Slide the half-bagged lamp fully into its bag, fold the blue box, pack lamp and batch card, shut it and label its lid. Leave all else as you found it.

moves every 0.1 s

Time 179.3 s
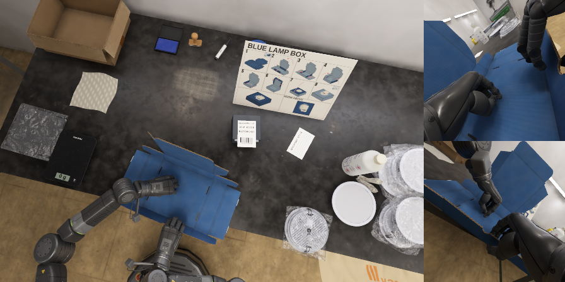C577 R460770228510594534527465590018t515529624i521560626m504564625r487562622l472565609e520764168 L460776263524597504404524484000t514449615i525452625m503455623r487449621l472448609e365739210

R500505501495511501500t500504500i500493499m500495500r500494500l500495500
Rt500504500i500493499m500495500r500494500l500495500
Rt500504500i500494500m500495500r500494500l500495500
Rt500505500i500495500m500495500r500494500l500495500 L498511497
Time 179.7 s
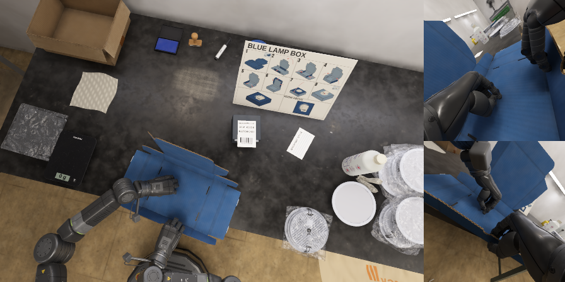C577 R460771228512595530534468588007t515534624i521554626m504557625r487554622l472559609e516765169 L460776263524597504404524484000t514449615i525451625m503455623r487449621l472448609e365739210

Rt500505500m500495500l500495500 L498503497
Rt500505500i500500499m500495500l500495500 L498495498
Rt500501500i500499500m500497500l501495500 L499487498m500496502e498490503
Rt501508497i500495498m500499499r500496500l501494500 L500480498i499499500
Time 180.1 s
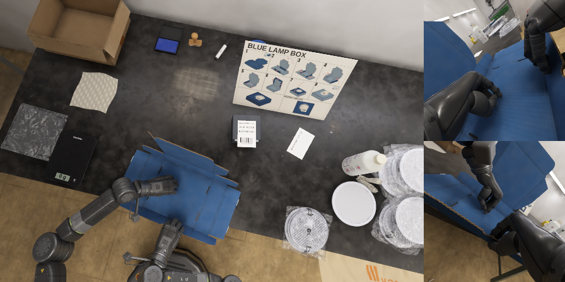C577 R460772228511595530533468589002t515536625i521552626m504553625r487551622l472553609e516765169 L459774263522597504404523484000t514451615i527447626m503453624r487449621l472448609e365738211

Rt502516494i499490496m500498498 L500482498i498501500
R500499498t502522491i499487494m500497497r501496498 Lt495519504i498501500m500496501
Ri499488495r501495498 Lt495516504i498501500m500497501
Rr501494497 Lt495515504i498501500
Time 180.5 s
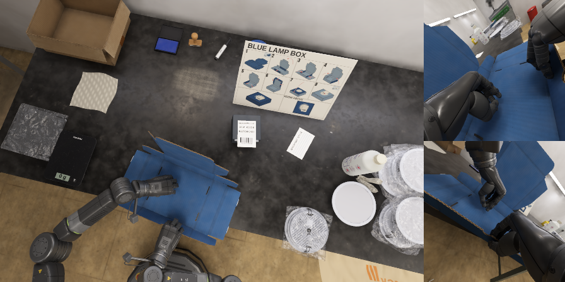C577 R460771228512595530533468589000t515538624i522551625m504551623r487550622l473549609e516765169 L459771262522597504404523484001t511465619i524448626m504450625r487449621l472448609e364735211

Rr501495498 Lt499506503i498501500
Rm501498500 Lt501502502
Rr502495498 Lt502500502
R500499498 L502499498t502498502i499501500
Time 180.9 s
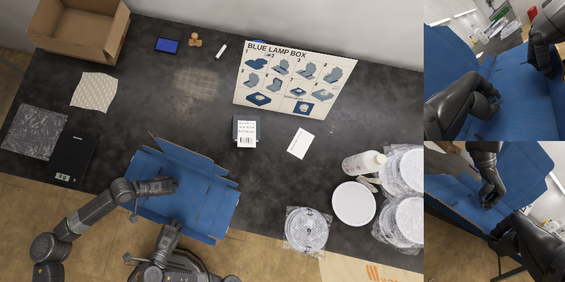C577 R460771228512595530533468589000t515537624i522551625m505551624r487550622l473549609e516765169 L459771262522597504404523484004t511468622i522449626m504450625r487449621l472448609e364735211

Lt502498502
Lt502498501
R501499499 Lt502497501
Lt501497501
